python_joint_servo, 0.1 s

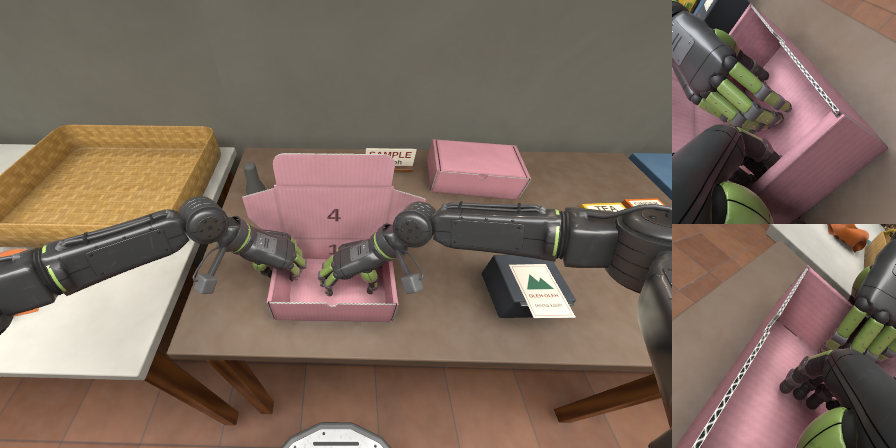R joints 75 34 -103 96 99 -39 -39, 418 -30 17, -1 1 -100, 0 100 1, 74, tips 15 4 125, 21 91 125, 3 94 125, -13 91 121, -27 93 108. L joints 61 48 -80 101 85 -50 -48, 449 123 29, 19 4 -98, 1 100 5, 32, tips 15 -26 125, 21 -74 126, 4 -73 126, -12 -70 122, -28 -71 110. Torso joints 427. Base. Head 0 49. Camera 99 0 593, 66 0 -75, 0 -100 0
right.servo_j([1.317, 0.590, -1.792, 1.674, 1.731, -0.674, -0.676])
right.gripper.move(0.074)
right.move_thumb(0.015, 0.004, 0.125)
right.move_index(0.021, 0.091, 0.125)
right.move_middle(0.003, 0.094, 0.125)
right.move_ring(-0.013, 0.091, 0.121)
right.move_little(-0.027, 0.093, 0.108)
left.servo_j([1.060, 0.829, -1.400, 1.765, 1.492, -0.866, -0.846])
left.gripper.move(0.032)
left.move_thumb(0.015, -0.026, 0.125)
left.move_index(0.021, -0.074, 0.126)
left.move_middle(0.004, -0.073, 0.126)
left.move_ring(-0.012, -0.070, 0.122)
left.move_little(-0.028, -0.071, 0.110)
torso.move(0.427)
base.move(0.000, 0.000, 0.000)
head.move(0.002, 0.850)

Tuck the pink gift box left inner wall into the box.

right.servo_j([1.303, 0.588, -1.799, 1.660, 1.730, -0.672, -0.686])
right.gripper.move(0.057)
right.move_thumb(0.015, 0.014, 0.125)
right.move_index(0.021, 0.085, 0.125)
right.move_middle(0.004, 0.090, 0.125)
right.move_little(-0.028, 0.093, 0.108)
left.servo_j([1.073, 0.814, -1.418, 1.759, 1.446, -0.895, -0.795])
left.gripper.move(0.027)
left.move_thumb(0.015, -0.031, 0.125)
left.move_index(0.021, -0.073, 0.126)
left.move_middle(0.004, -0.073, 0.125)
left.move_ring(-0.012, -0.069, 0.122)
left.move_little(-0.028, -0.066, 0.110)
